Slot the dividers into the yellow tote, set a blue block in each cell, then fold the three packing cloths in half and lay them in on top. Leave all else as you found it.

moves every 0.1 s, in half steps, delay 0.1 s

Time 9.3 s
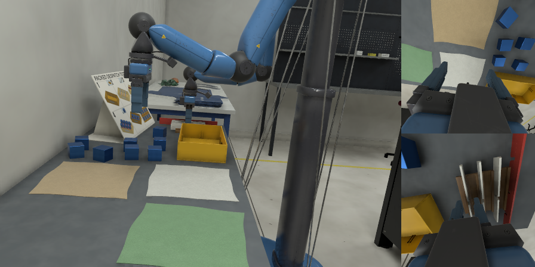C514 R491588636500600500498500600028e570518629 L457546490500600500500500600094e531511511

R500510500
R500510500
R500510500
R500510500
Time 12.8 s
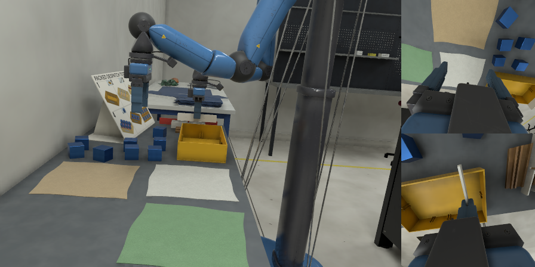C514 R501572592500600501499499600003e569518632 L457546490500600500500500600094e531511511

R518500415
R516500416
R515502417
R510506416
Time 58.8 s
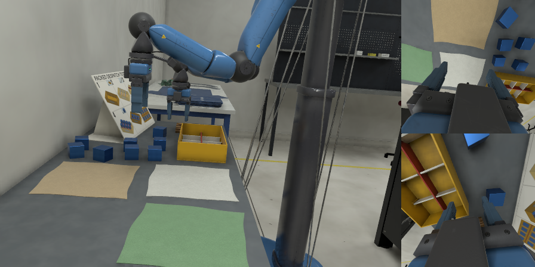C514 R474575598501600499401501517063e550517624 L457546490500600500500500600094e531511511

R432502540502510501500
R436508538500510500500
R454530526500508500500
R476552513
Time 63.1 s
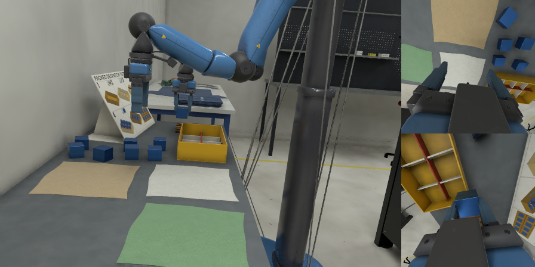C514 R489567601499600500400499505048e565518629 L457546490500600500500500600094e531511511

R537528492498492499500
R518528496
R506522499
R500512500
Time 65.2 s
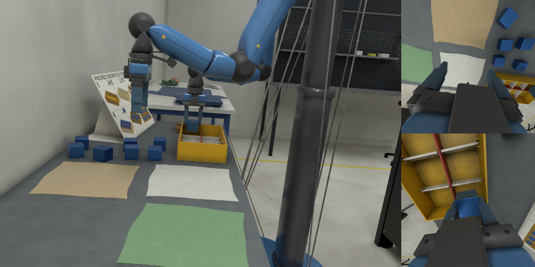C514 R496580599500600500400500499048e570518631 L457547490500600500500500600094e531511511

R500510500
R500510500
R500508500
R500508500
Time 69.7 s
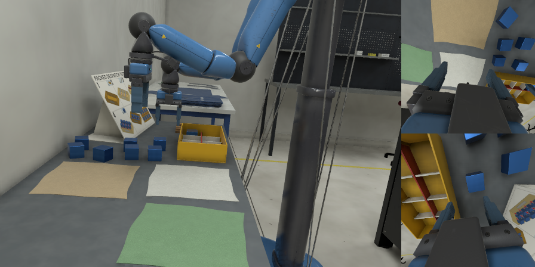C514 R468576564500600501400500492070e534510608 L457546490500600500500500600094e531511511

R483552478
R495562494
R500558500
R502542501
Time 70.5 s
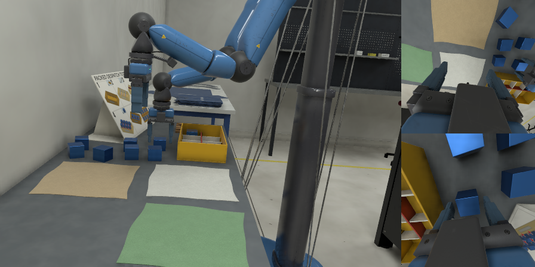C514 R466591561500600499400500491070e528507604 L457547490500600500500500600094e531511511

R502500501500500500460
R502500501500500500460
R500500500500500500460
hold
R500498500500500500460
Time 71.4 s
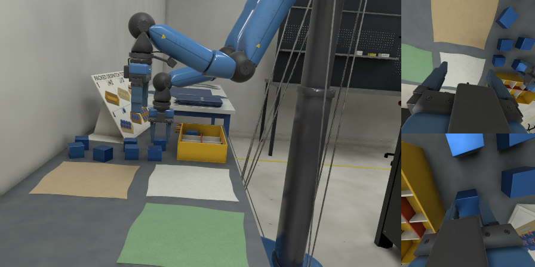C514 R466591561500600500400500491048e528507604 L457546490500600500500500600094e531511511

hold
hold
hold
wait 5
R501492498
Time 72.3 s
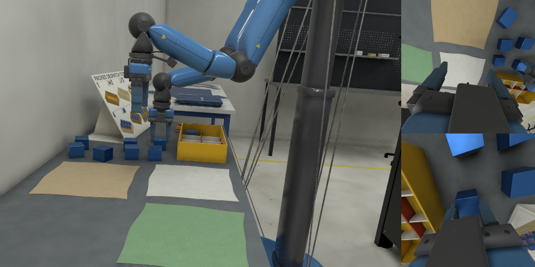C514 R466591561500600500400500491048e528507604 L457546490500600500500500600094e531511511

R501480498
R500458500
R500438500
R500422500
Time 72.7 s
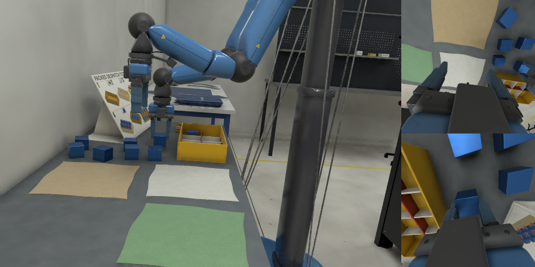C514 R466583561500600500400500491048e531508606 L457547490500600500500500600094e531511511

R503420502
R513430509
R528446520500502500500
R546472535
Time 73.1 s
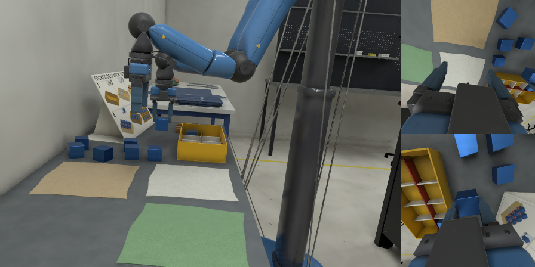C514 R470567564499600500400499492048e535511609 L457547490500600500500500600094e531511511

R561490546500502500500
R569498551501504498500
R571500552
R569500551500504500500
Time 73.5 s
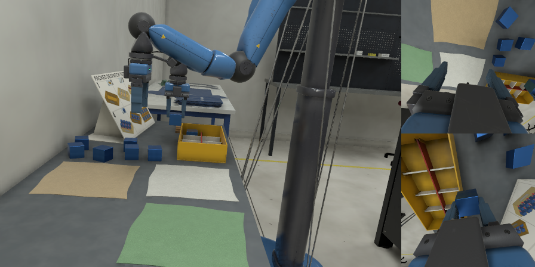C514 R485567576500600500400500494048e549516619 L457546490500600500500500600094e531511511

R570500550
R569500549500502500500
R567498550500504500500
R569498551
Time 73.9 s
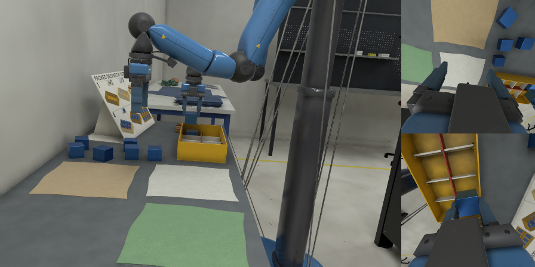C514 R498567585499600500400499496048e565518629 L457547490500600500500500600094e531511511

R569500551501502498500
R567500550501504498500
R564502548
R549516535500502500500
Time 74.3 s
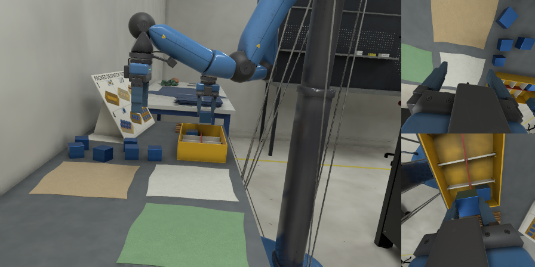C514 R514568597500600500400500499048e580517639 L457546490500600500500500600094e531511511

R529528521
R513528509
R503520502
R500510500
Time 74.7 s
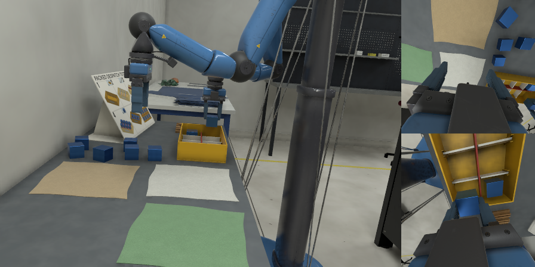C514 R517573599500600500400500499048e585515642 L457546490500600500500500600094e531511511

hold
hold
hold
hold
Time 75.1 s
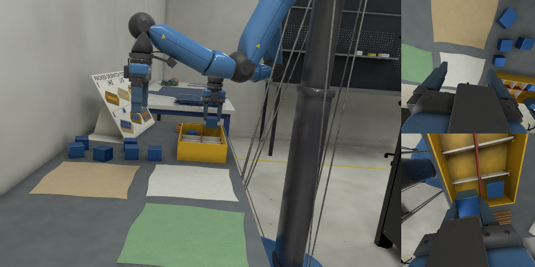C514 R517574599500600500400500499048e585515642 L457546490500600500500500600094e531511511

hold
R498502499
R498504499
R500506500
R503508500
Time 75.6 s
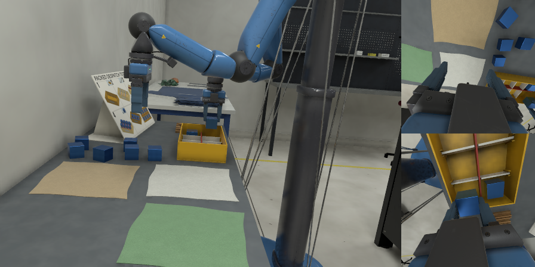C514 R516575599500600500400500499048e585515641 L457547490500600500500500600094e531511511

R503510500
R500510500
R500510500
R500508500
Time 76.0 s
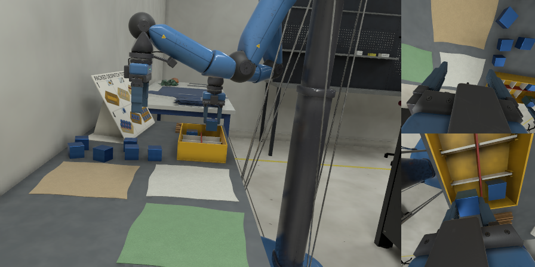C514 R517578599500600500400500499048e585515641 L457546490500600500500500600094e531511511

R500508500
R500508500
R500510500
R500510500
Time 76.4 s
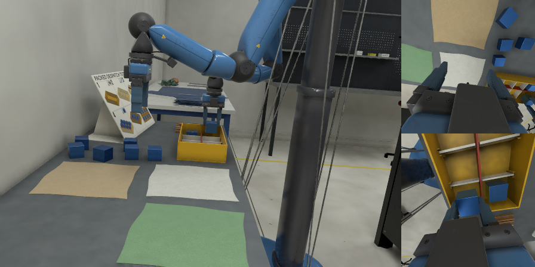C514 R517580599500600500400500499048e584515641 L457547490500600500500500600094e531511511

R500508500
R500508500
R503508500
R503510500
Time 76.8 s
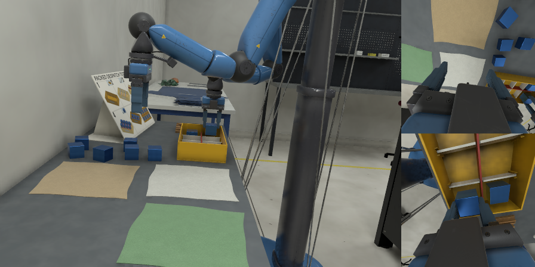C514 R517582599500600500400500499048e584515641 L457547490500600500500500600094e531511511

R500510500
R500508500
R500508500
R500510500
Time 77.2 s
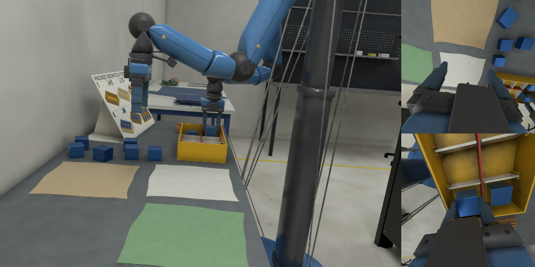C514 R517585599500600500400500499048e584516641 L457546490500600500500500600094e531511511

R500510500
R500508500
R502508501
R502508501
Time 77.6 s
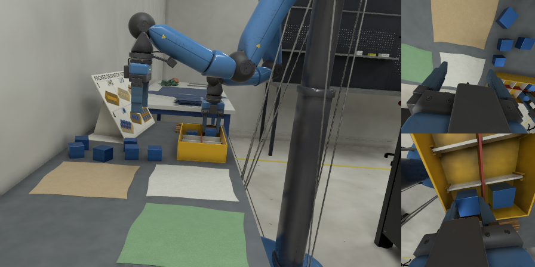C514 R517587599500600500400500499048e584516641 L457547490500600500500500600094e531511511

R500510500
R500508500
R500506500
hold
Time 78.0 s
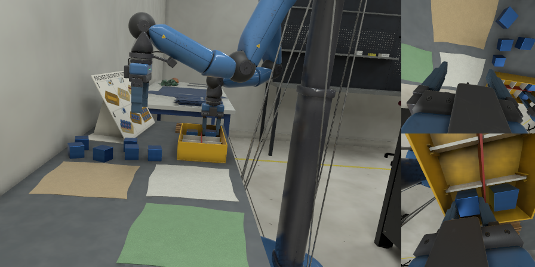C514 R517590599500600500400500499048e583516641 L457547490500600500500500600094e531511511

R500500500
hold
hold
R501498498500500500510
R501500498500500500505
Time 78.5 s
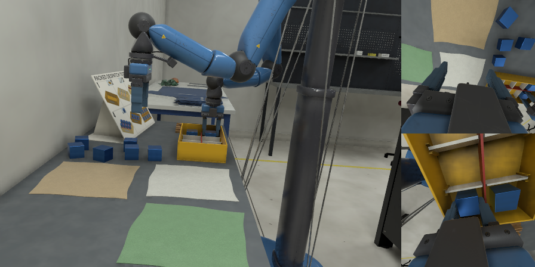C514 R517590599500600500400500499048e583516641 L457547490500600500500500600094e531511511

hold
R500498500
hold
hold
R500490500
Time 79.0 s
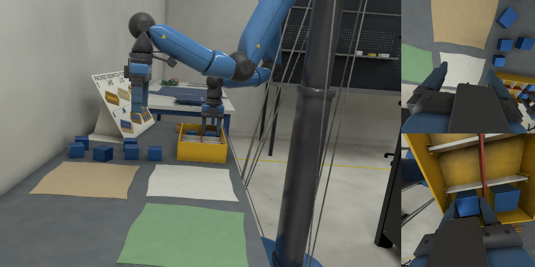C514 R517590599500600500400500499053e583516641 L457547490500600500500500600094e531511511

R500480500
R502462501
R502446501
R500432503
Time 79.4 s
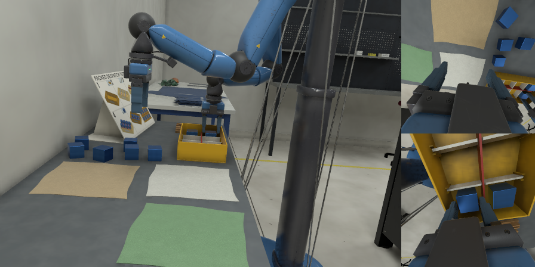C514 R517584599500600500400500499053e584515641 L457547490500600500500500600094e531511511

R497428508
R494436525
R489450546
R487458560
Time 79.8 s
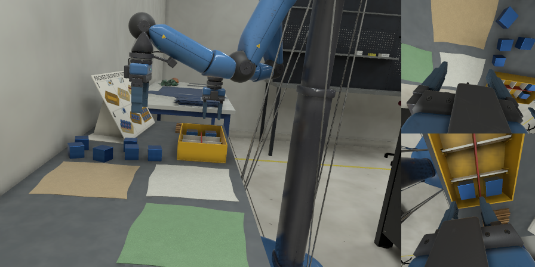C514 R515568605500600499400500499053e587515640 L457547490500600500500500600094e531511511

R485462566
R485462570
R484462572
R483464569
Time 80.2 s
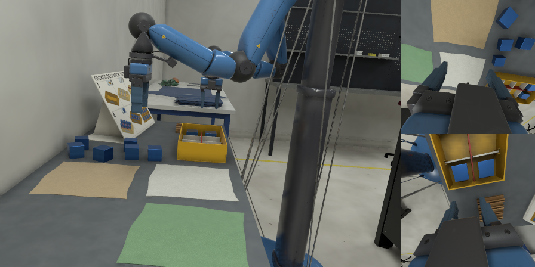C514 R512560620500600499400500499053e590515634 L457546490500600500500500600094e531511511

R483464569
R485468563
R488472555
R491480540
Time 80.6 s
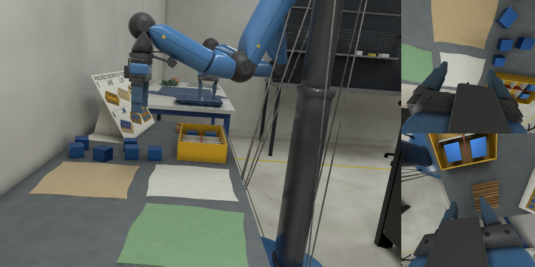C514 R509553632500600499400500499053e586516628 L457547490500600500500500600094e531511511

R494488523
R497494510
hold
hold
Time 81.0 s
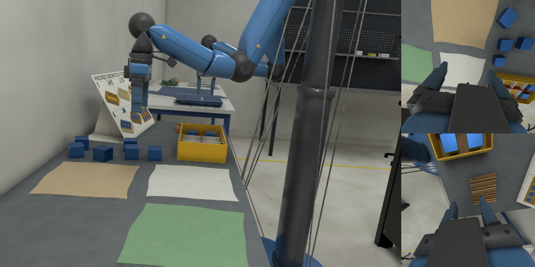C514 R508551636500600500400500499053e584516627 L457547490500600500500500600094e531511511

hold
L501504508
L503510520500498500495
L508518537500494500500
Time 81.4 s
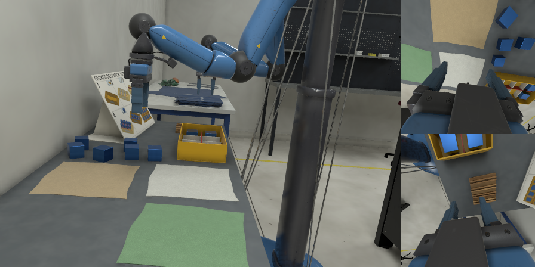C514 R508551636500600500400500499053e584516627 L458548492500600500500500600094e531511512

L512526552500492500489
L515532565500492500500
L515536572500490500495
L515538576500490500500
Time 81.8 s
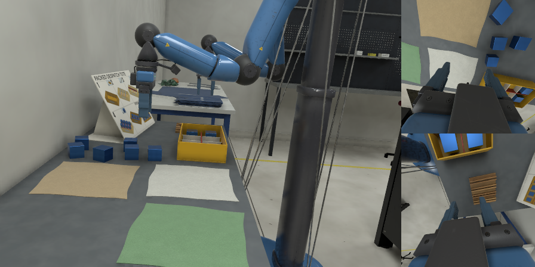C514 R508551636500600500400500499053e584516627 L461556508500600500492500600078e537514517

L515538576502490501495
L515538576502490501500
L516540575500490500497
L514548564500492500500
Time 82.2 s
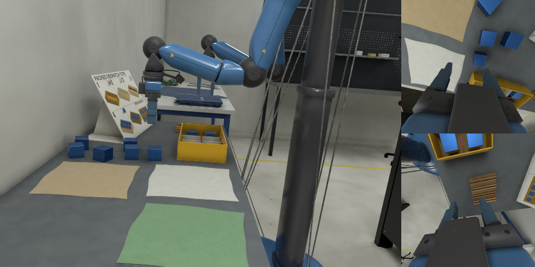C514 R508551636500600500400500499053e584516627 L464565524500600499484501599070e543516522

L509556550
L504562532502498501500
L502560518
L501544508
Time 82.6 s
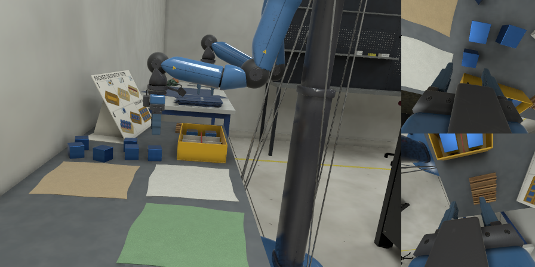C514 R508551636500600500400500499053e584516627 L465576530500600500483500598070e545516523

L499526504
L500512503
hold
hold
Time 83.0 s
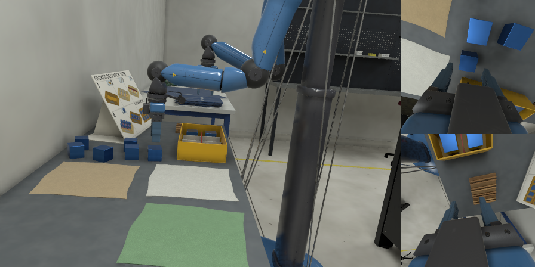C514 R508551636500600500400500499053e584516627 L465580531499600500483500599070e545516523

hold
L501508498
L500520500
L500536500
L500544500501500498500
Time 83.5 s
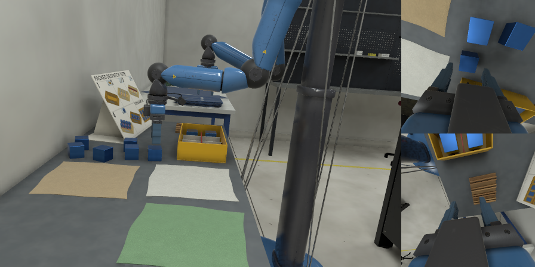C514 R508551636500600500400500499053e584516627 L465583531500600500483500599070e544516524

L500538500
L500526500
L500512500
hold
